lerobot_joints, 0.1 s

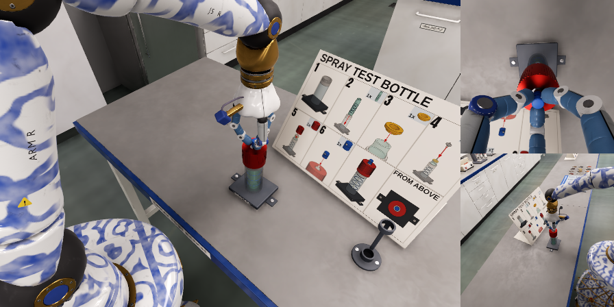R joints -19 16 -5 103 2 61 -61, 476 113 179, 1 1 -100, 26 97 1, 12, tips 0 -13 146, 13 7 146, -12 7 146. Torso joints 498. Base. Camera 223 -264 593, 32 63 -71, 87 -49 -4
{"j1.pos": -19.4, "j2.pos": 15.8, "j3.pos": -5.1, "j4.pos": 102.6, "j5.pos": 1.9, "j6.pos": 61.1, "j7.pos": -61.4, "grip.pos": 8, "thumb_x.pos": 0.0, "thumb_y.pos": -13.0, "thumb_z.pos": 145.9, "index_x.pos": 12.7, "index_y.pos": 6.7, "index_z.pos": 146.2, "middle_x.pos": -12.1, "middle_y.pos": 7.1, "middle_z.pos": 146.3, "t1.pos": 497.8, "forward.pos": 0.0, "left.pos": 0.0, "turn_left.pos": 0.0}

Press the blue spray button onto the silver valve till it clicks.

{"j1.pos": -19.4, "j2.pos": 15.9, "j3.pos": -5.1, "j4.pos": 102.6, "j5.pos": 1.9, "j6.pos": 61.0, "j7.pos": -61.4, "grip.pos": 9, "thumb_x.pos": 0.0, "thumb_y.pos": -14.4, "thumb_z.pos": 145.9, "index_x.pos": 13.6, "index_y.pos": 7.7, "index_z.pos": 146.1, "middle_x.pos": -13.1, "middle_y.pos": 8.1, "middle_z.pos": 146.2, "t1.pos": 497.8, "forward.pos": 0.2, "left.pos": -0.1, "turn_left.pos": 0.0}
